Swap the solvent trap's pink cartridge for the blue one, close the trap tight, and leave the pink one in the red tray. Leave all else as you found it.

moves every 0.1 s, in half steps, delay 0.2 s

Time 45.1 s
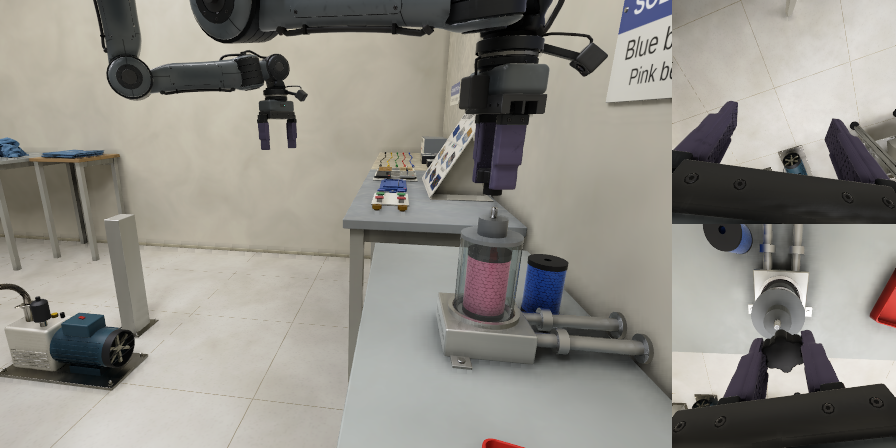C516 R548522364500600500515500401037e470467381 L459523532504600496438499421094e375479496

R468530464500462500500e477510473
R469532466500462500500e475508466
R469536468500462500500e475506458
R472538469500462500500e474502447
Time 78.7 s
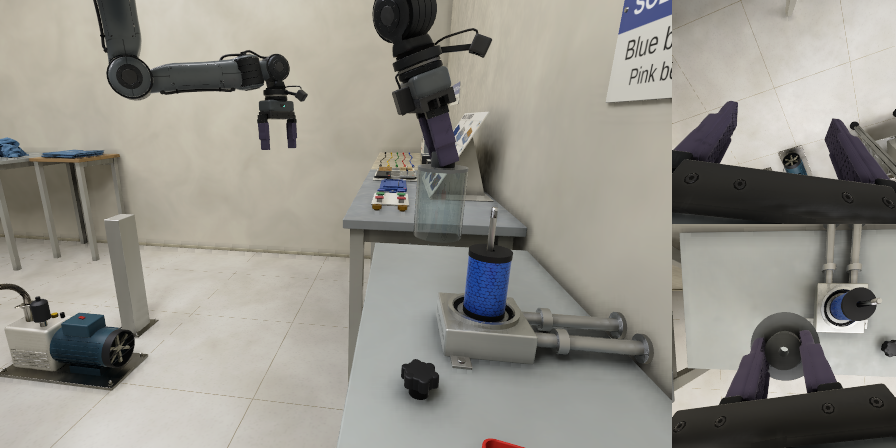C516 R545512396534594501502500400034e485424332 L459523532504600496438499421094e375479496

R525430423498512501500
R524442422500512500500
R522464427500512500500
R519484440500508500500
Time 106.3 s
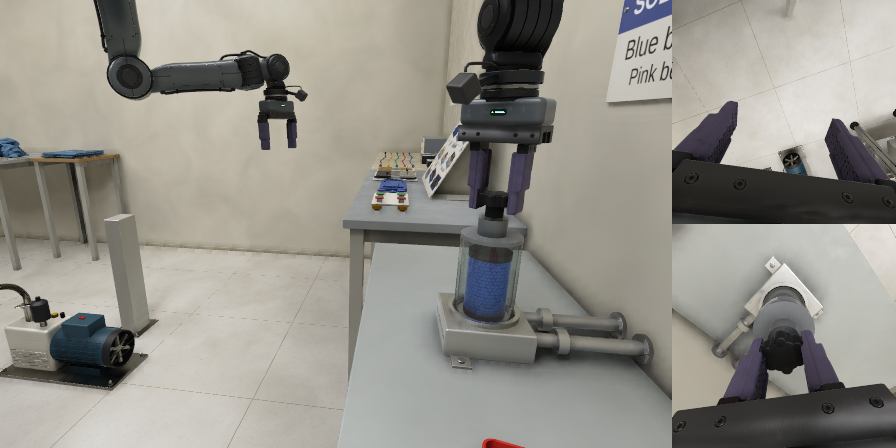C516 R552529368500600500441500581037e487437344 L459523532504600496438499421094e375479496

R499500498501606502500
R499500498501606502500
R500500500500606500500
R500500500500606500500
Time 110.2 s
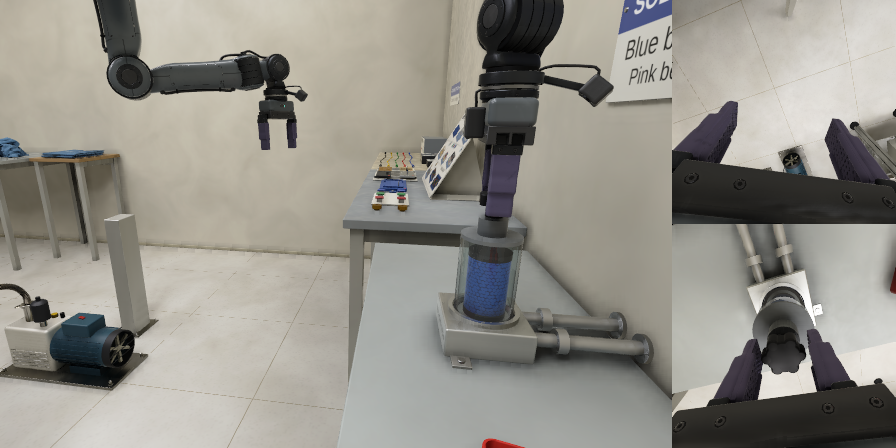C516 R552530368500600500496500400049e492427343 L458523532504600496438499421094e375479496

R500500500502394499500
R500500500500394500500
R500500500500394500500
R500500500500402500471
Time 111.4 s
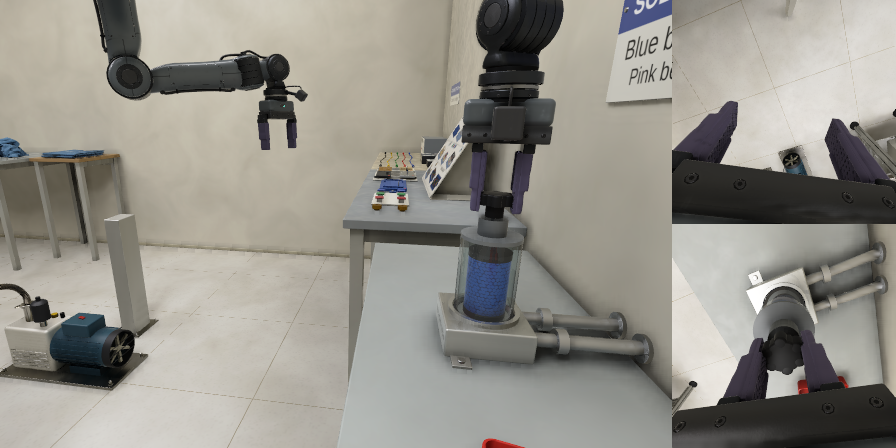C516 R552529368500600500594500466037e494423343 L458523532504600496438499421094e375479496

R500500500500604500500
R500500500500606500500
R500500500500606500500
R500500500500606500500
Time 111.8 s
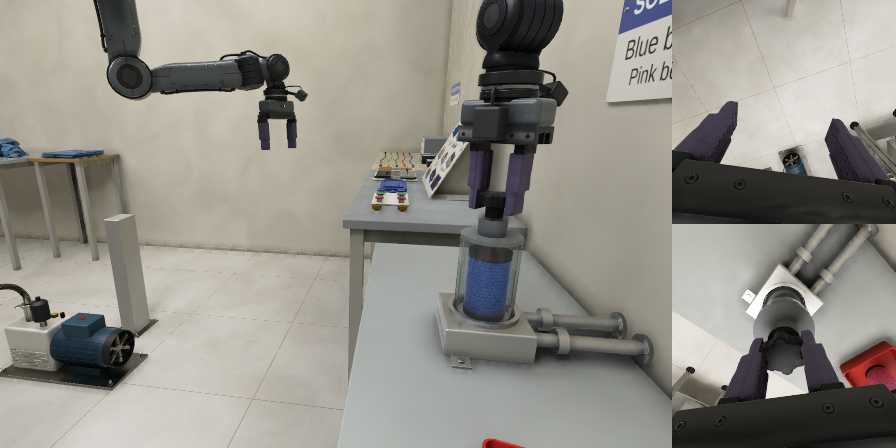C516 R552529368500600500549500413037e493425343 L458523532504600496438499421094e375479496

R500500500500606500500
R500500500500606500500
R500500500500606500500
R500500500500608500500
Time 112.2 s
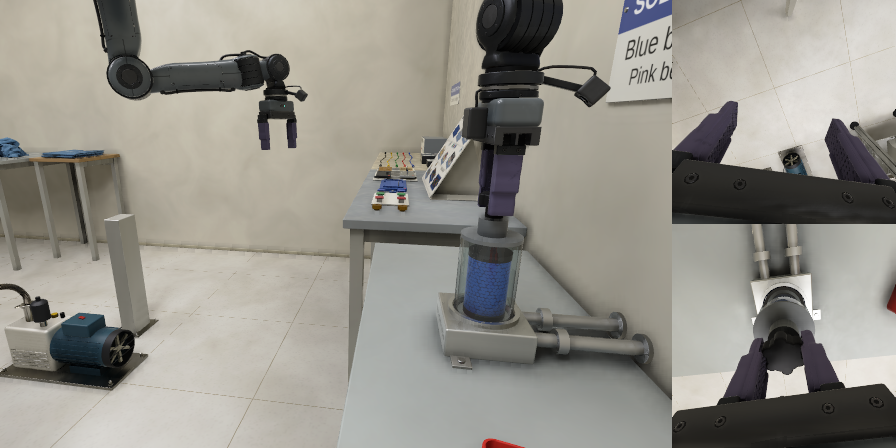C516 R552530368500600500472500404037e492428343 L458523532504600496438499421094e375479496

R500500500500608500500
R500500500500606500500
R499500498500606500500
R499500498500606500500
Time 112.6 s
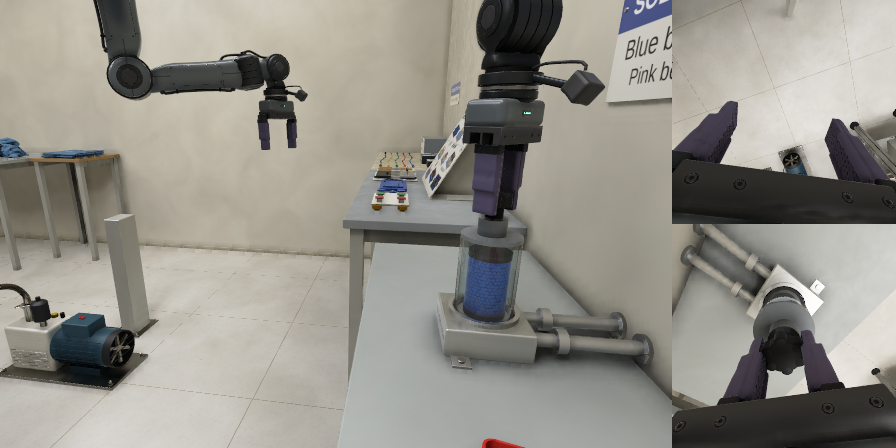C516 R552530368500600500411500454037e490432343 L458523532504600496438499421094e375479496

R499500498500606500500
R500500500500606500500
R500500500500606500500
R499500498500606500500
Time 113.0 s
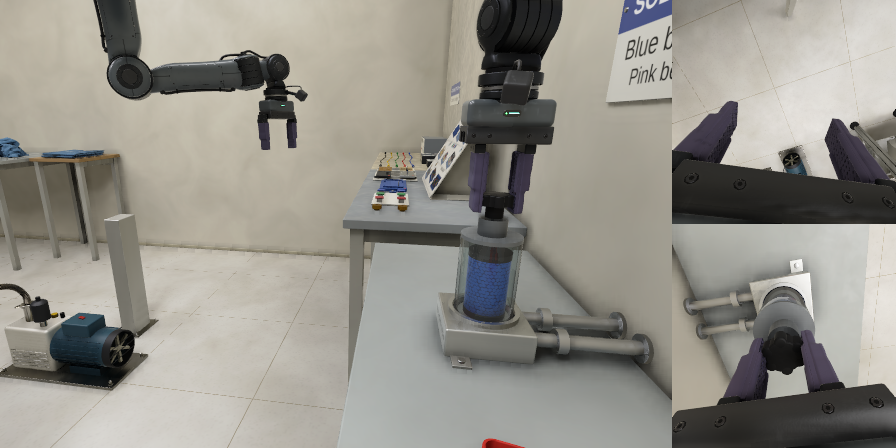C516 R552530368500600500405500533037e488435344 L458523532504600496438499421094e375479496

R499500498500606500500
R499500498500606500500
R500500500500606500500
R500500500500606500500
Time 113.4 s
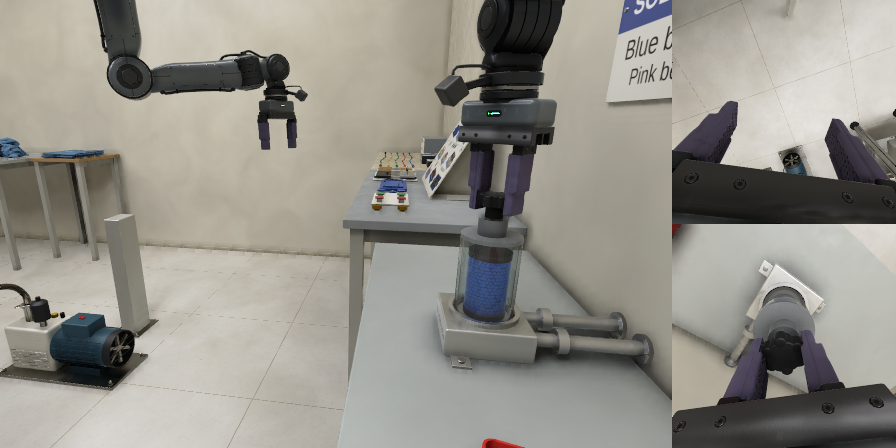C516 R552530368500600500458500591037e487438345 L459523532504600496438499421094e375479496

R500500500500606500500
R500500500500606500500e497510505
R500500500500606500500
R500500500500600500500
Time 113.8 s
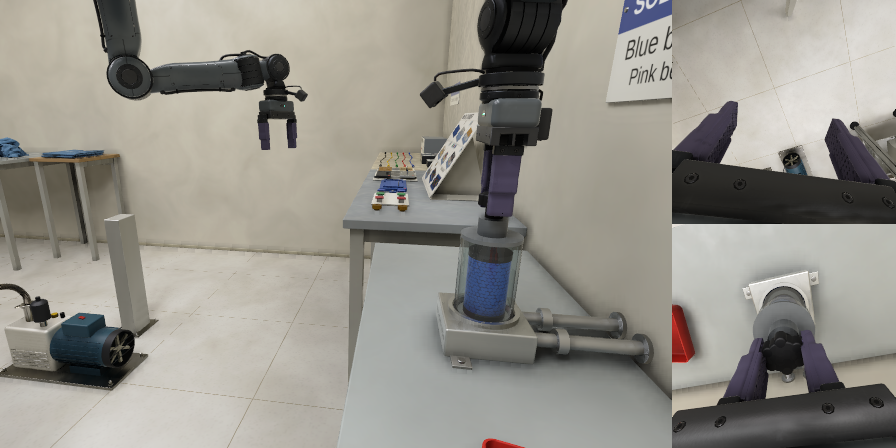C516 R552530368500600500536500593037e486441347 L458523532504600496438499421094e375479496

R500500500500562500500
R500500500500522500500
hold
hold
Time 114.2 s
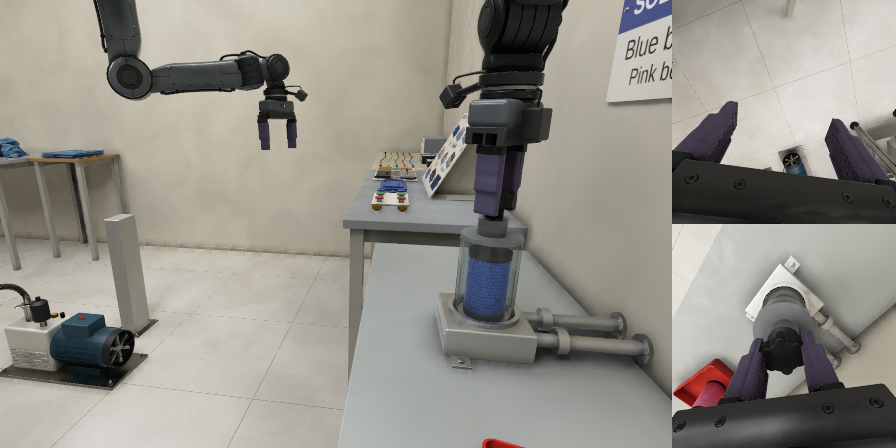C516 R552530368500600500575500566037e485443348 L458523532504600496438499421094e375479496

R500500500500498500512
hold
hold
hold
hold
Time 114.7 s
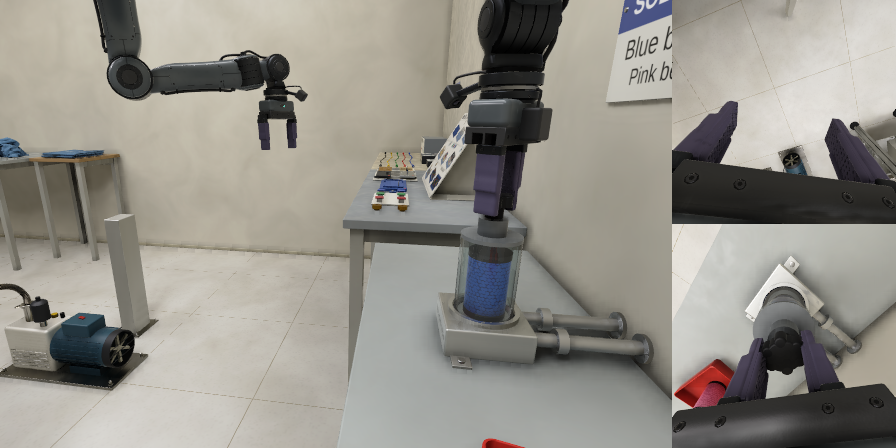C516 R552530368500600500575500566037e485443348 L458523532504600496438499421094e375479496

R500500500500492500500
R500500500500456500500
R500500500500416500500
R500500500500398500500
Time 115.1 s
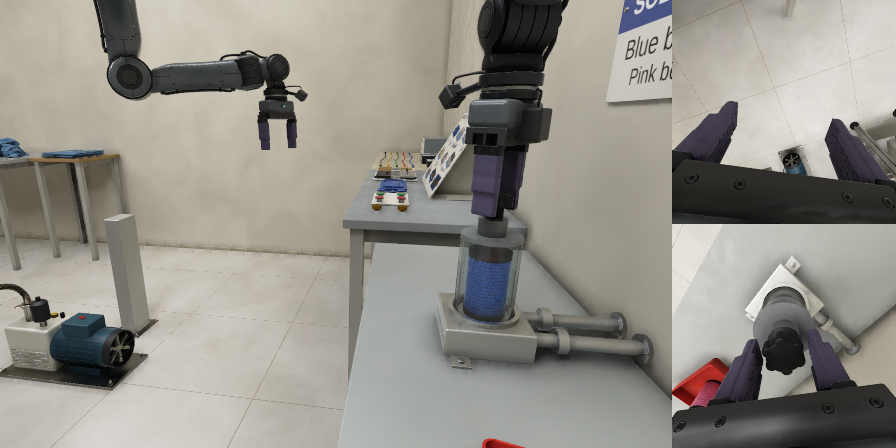C516 R552530368500600500564500576049e485443347 L458523532504600496438499421094e375479496

R500500500500394500500
R500500500500394500500
R500498500500394500500
R500498500500394500500
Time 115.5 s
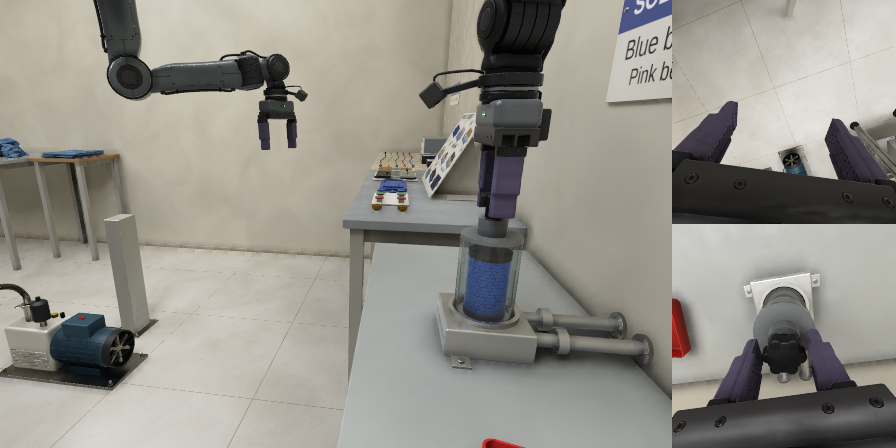C516 R552530368500600500491500600049e486439345 L458523532504600496438499421094e375479496

R500500500500394500500
R500500500501394502500
R500500500501396502500
R502500499500396500500
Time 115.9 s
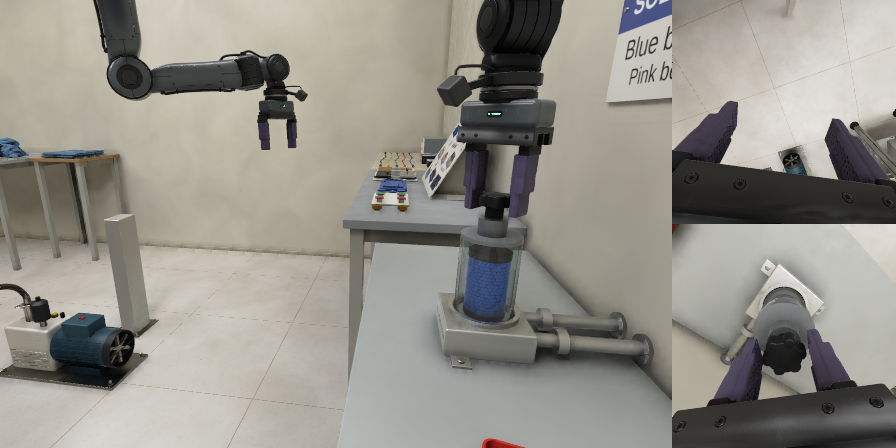C516 R552530368500600500422500562049e488436344 L458523532504600496438499421094e375479496

R500500500500394500500
R500500500500394500500
R500500500502394499500
R500500500502394499500
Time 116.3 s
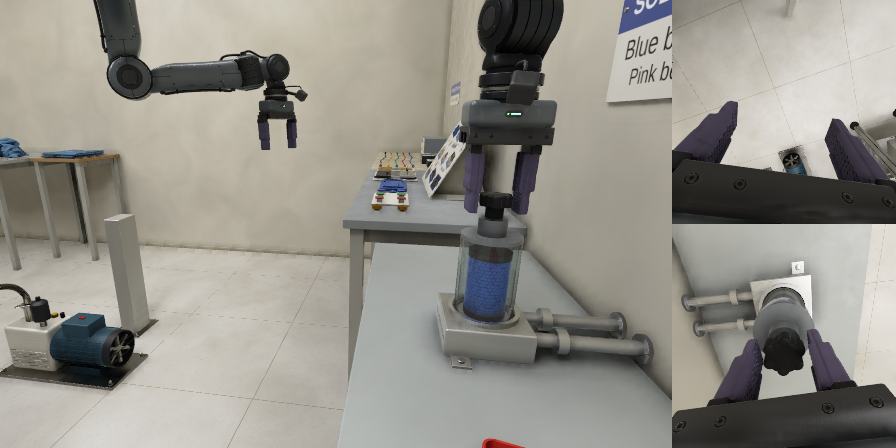C516 R552530368500600500401500488049e490432344 L458523532504600496438499421094e375479496

R500500500500394500500
R500500500500394500500
R500498500500394500500
R499500498500394500500
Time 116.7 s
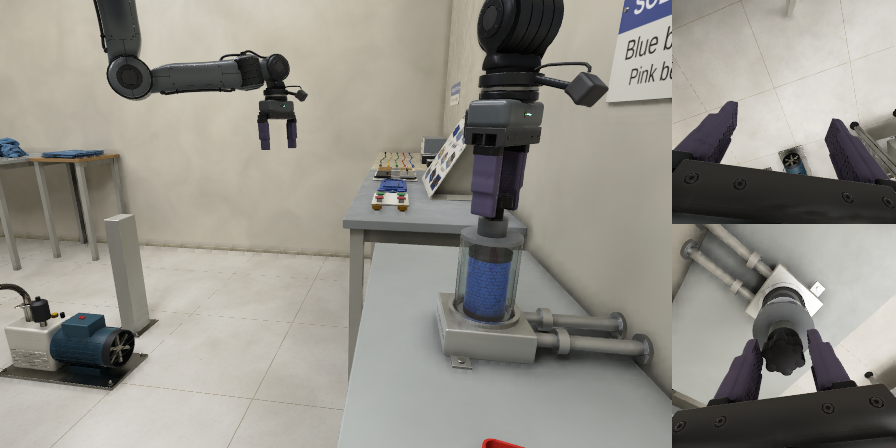C516 R552530368500600500440500420049e491429343 L458523532504600496438499421094e375479496

R501500502500394500500
R501500502500394500500
R500500500502394499500
R499500498502394499500
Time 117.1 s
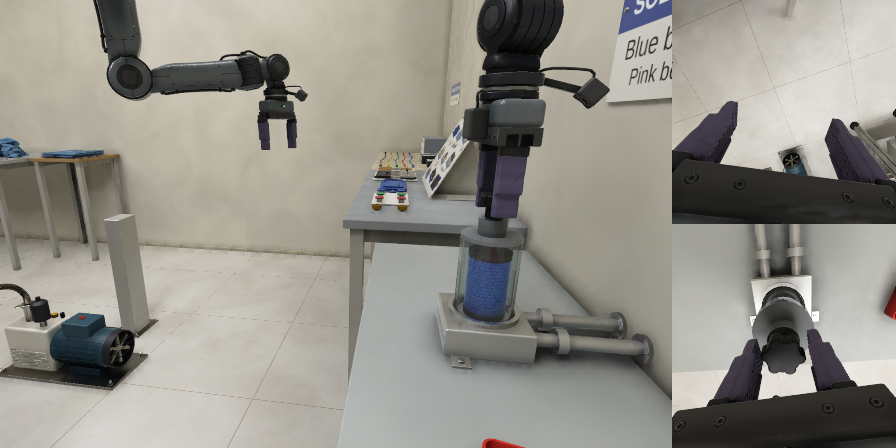C516 R552530368500600500516500401049e493427343 L458523532504600496438499421094e375479496

R499500498500396500500
R501498502500394500500
R501500502500402500471
R500500500500438500500
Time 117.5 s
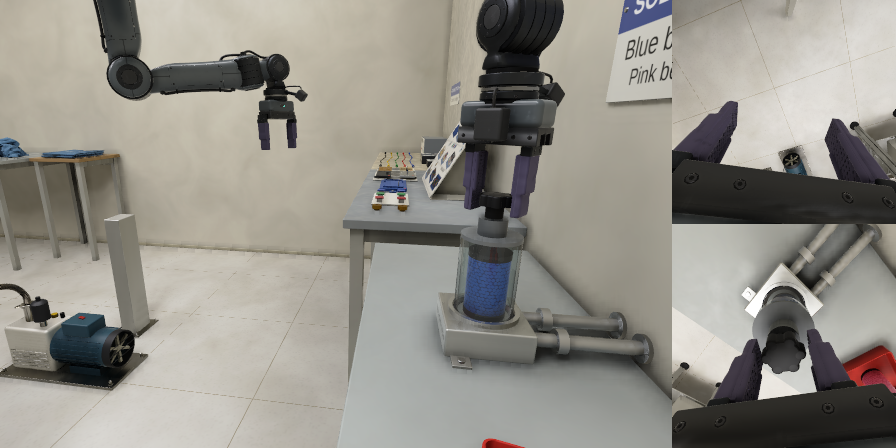C516 R552530368500600500582500443049e494424343 L458523532504600496438499421094e375479496

R500500500500478500500
R500500500500496500500
hold
hold
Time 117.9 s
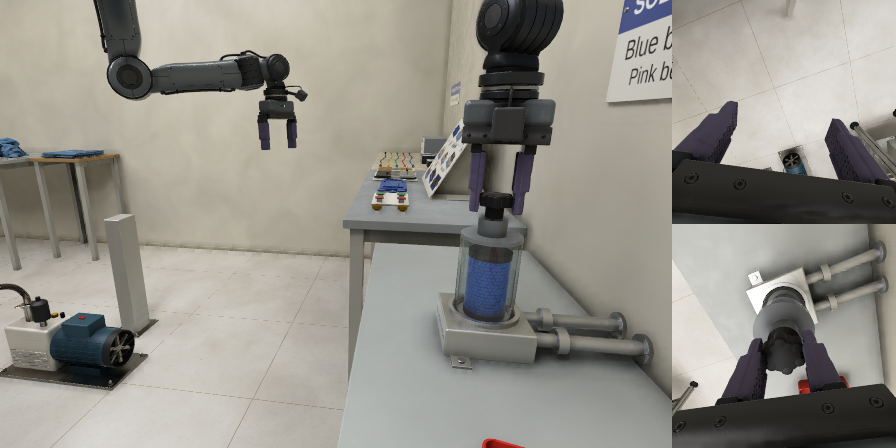C516 R552530368500600500595500468037e495423343 L458523532504600496438499421094e375479496

R500500500500508500500
R500500500500542500500
R500500500500580500500
R500500500500596500500
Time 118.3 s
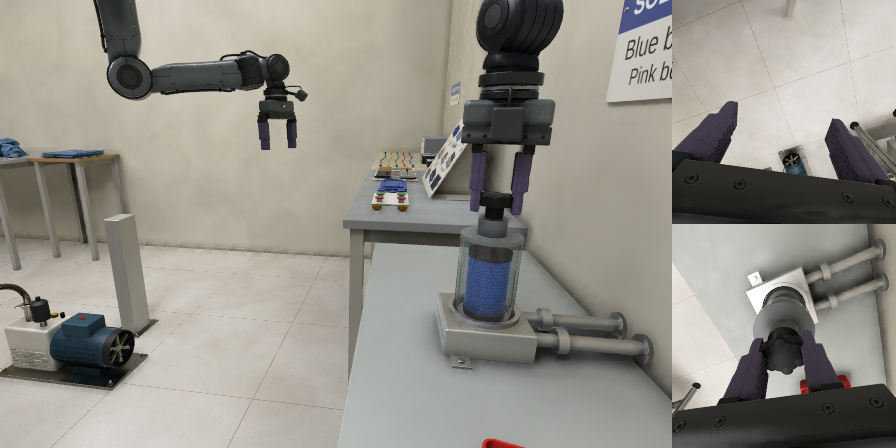C516 R552530368500600500590500456037e494423343 L458523532504600496438499421094e375479496

R500500500500598500500
R500500500500600500500
R500500500500600500500
R500500500500600500500
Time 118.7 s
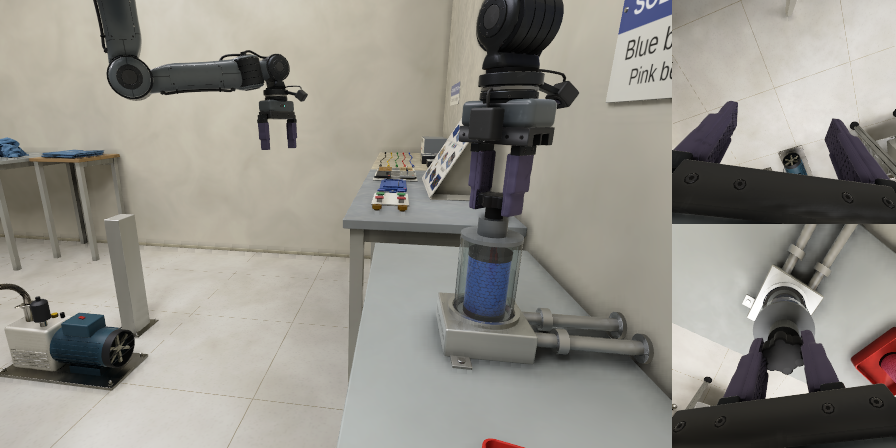C516 R552530368500600500536500407037e493426343 L458523532504600496438499421094e375479496

R500500500500600500500
R500500500500600500500
R500500500500600500500
R500500500500600500500
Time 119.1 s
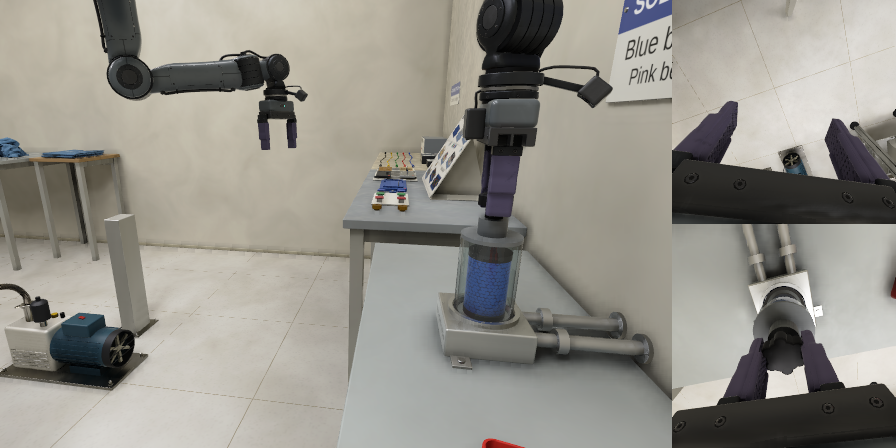C516 R552530368500600500462500407037e491429343 L458523532504600496438499421094e375479496

R500500500500600500500
R500500500500598500500
R499500498500598500500
R499500498500600500500
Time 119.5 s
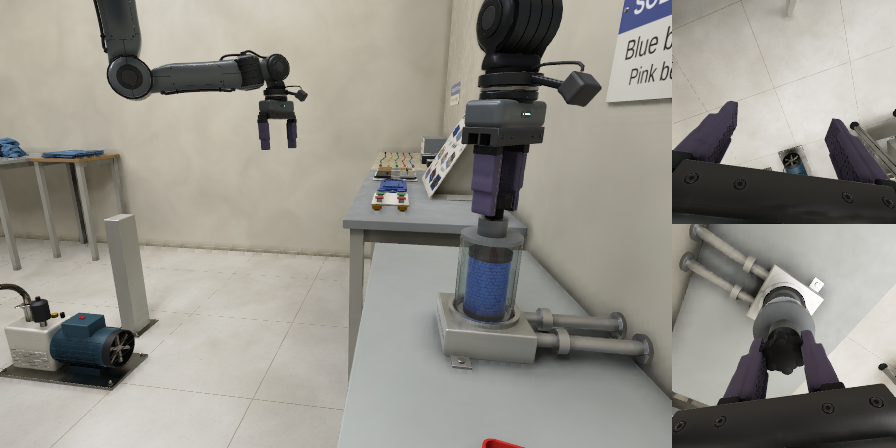C516 R552530368500600500409500459037e490432343 L458523532504600496438499421094e375479496

R499500498500600500500
R500500500500600500500
R500502500500600500500
R499502498500600500500
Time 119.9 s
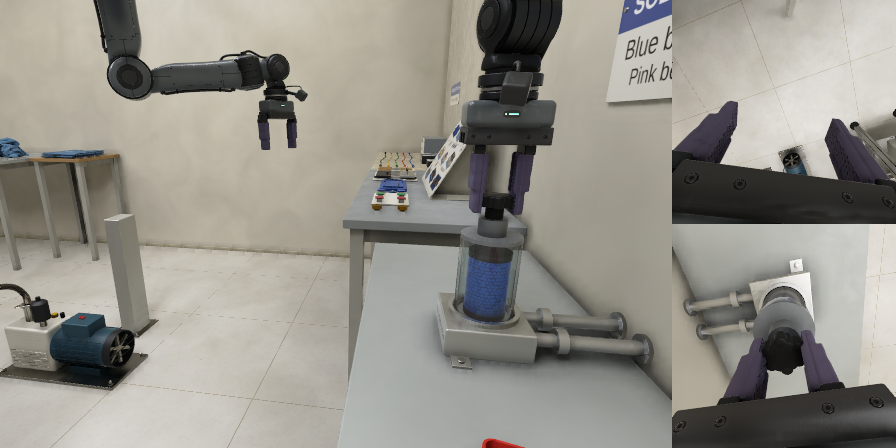C516 R552530368500600500405500532037e489435344 L458523532504600496438499421094e375479496

R499502498500598500500
R499500498500584500500
R499500498501564502500
R500500500501536502500
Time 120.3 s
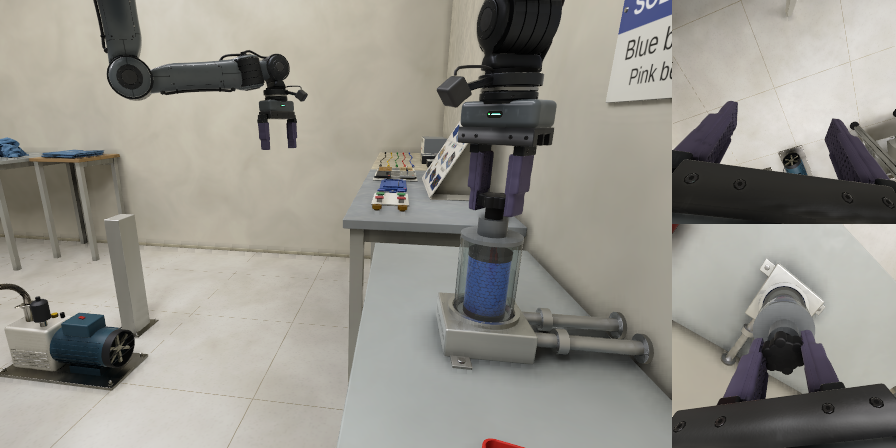C516 R552530368500600500449500586037e487438345 L458523532504600496438499421094e375479496

hold
hold
R499500498500526500500
R499500498500544500500
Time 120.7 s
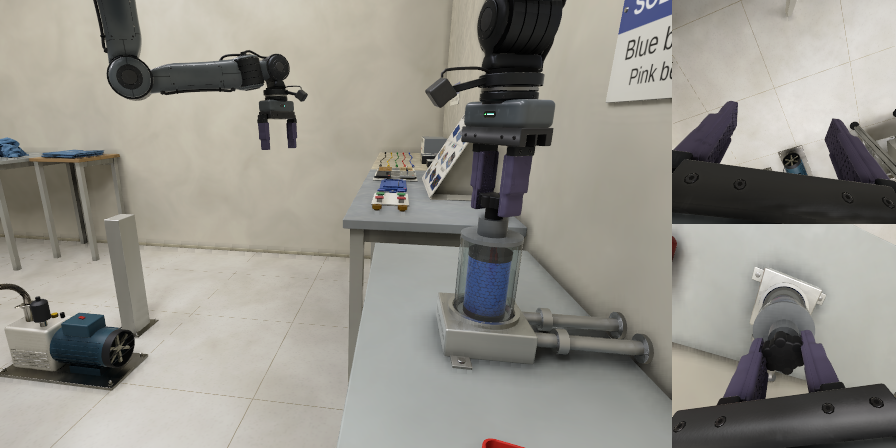C516 R552530368500600500462500592037e487438345 L458523532504600496438499421094e375479496

R499500498500534500500
hold
hold
R500500500500506500523
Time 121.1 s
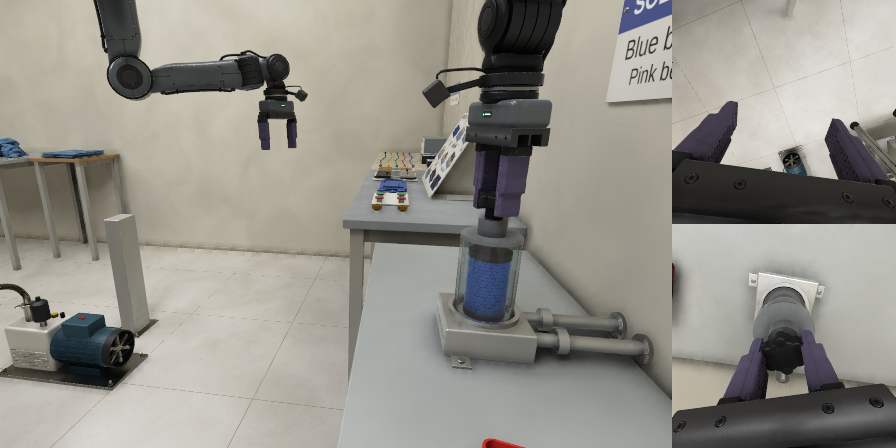C516 R552530368500600500480500598037e487439346 L459523532504600496438499421094e375479496

hold
hold
hold
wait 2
R500498500500502500534
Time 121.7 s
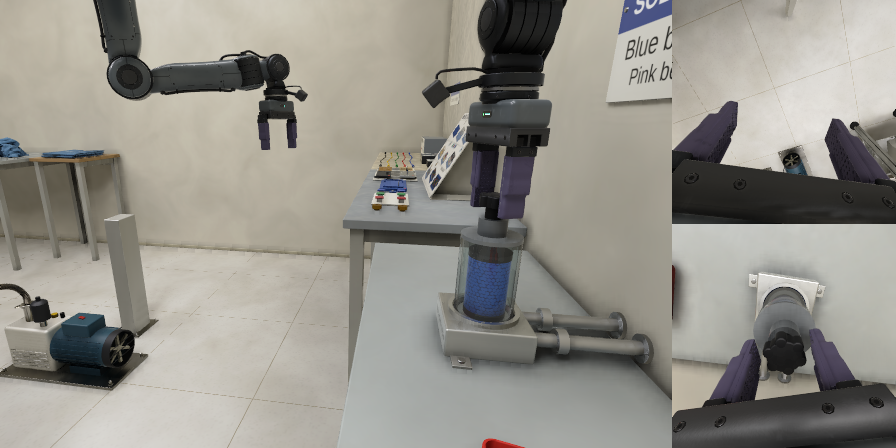C516 R552530368500600500482500598060e487439346 L458523532504600496438499421094e375479496

R500482500
R500462500499498498500
R498448499498490492500e492466459
R491446499498482486500e485450438
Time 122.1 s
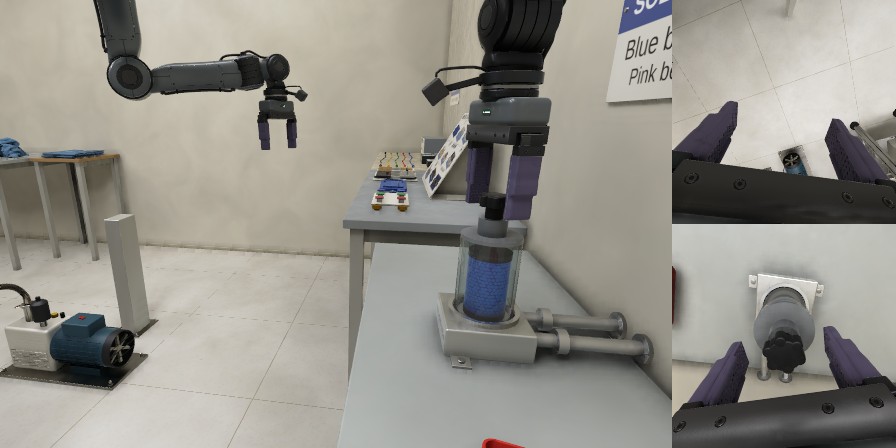C516 R552527368500600500483500599094e486438344 L458523532504600496438499421094e375479496

R477452501497476482500e474446428
R462460505494472481500
R454466508494472479500
R453470510494474479500
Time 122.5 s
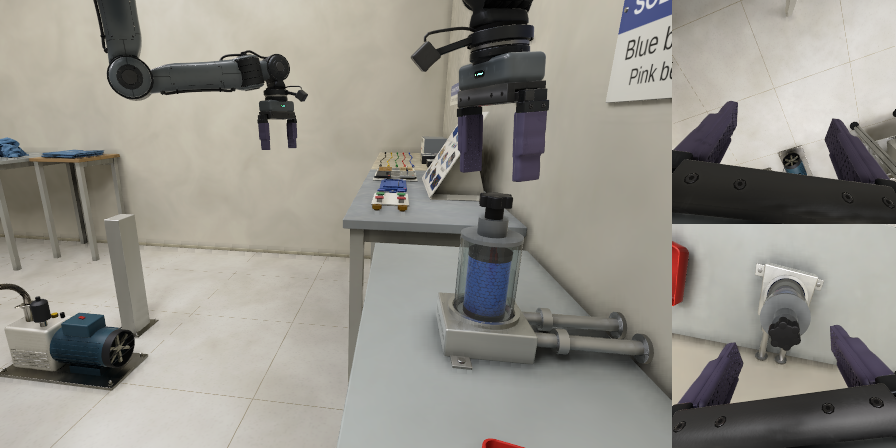C516 R549516368512599498469506595094e481427329 L459523532504600496438499421094e375479496

R452476508492474481500
R455480510490476482500
R464486507493482485500
R475490506495488491500
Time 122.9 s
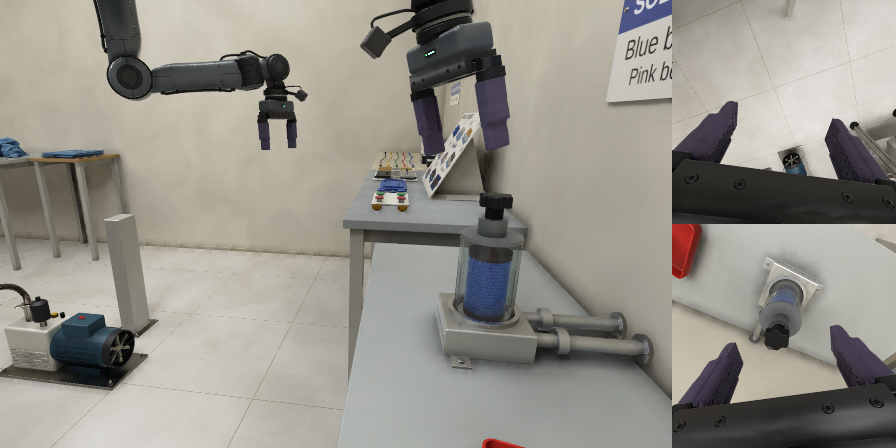C516 R539510370527596496452518586094e474416319 L458523532504600496438499421094e375479496

R488494502497492497500
R496500501
hold
hold
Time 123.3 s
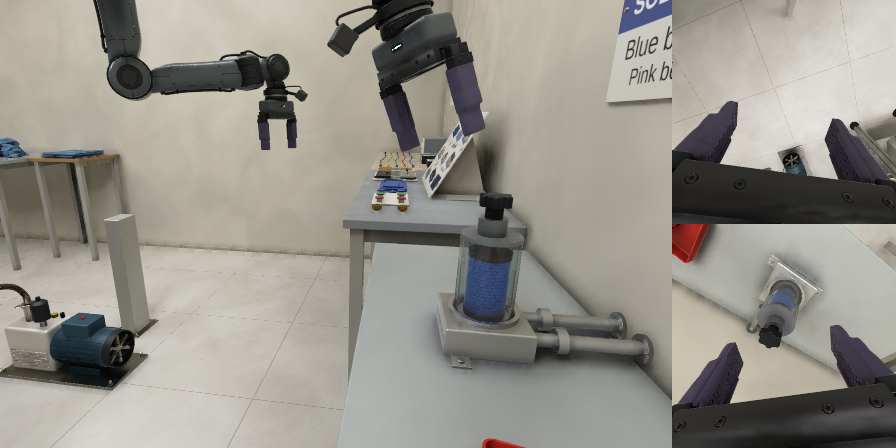C516 R534508371534594495447524581094e473412317 L458523532504600496438499421094e375479496

hold
hold
hold
hold
